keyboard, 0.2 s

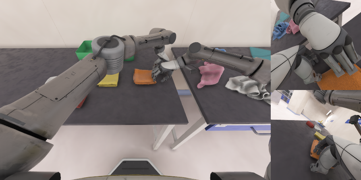R 149 451 480, -31 95 -1, -95 -31 1, 40, tips 14 23 134, 25 79 135, 6 79 135, -11 80 131. L 158 454 571, -31 95 0, -95 -31 0, 40, tips 14 -22 134, 25 -79 136, 6 -79 135, -12 -79 131. Base. Head 0 49. Camera 482, 0 75 66, 100 0 0

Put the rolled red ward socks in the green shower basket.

R> d7 r6 l2 x1 L> d7 r6 l2 x1
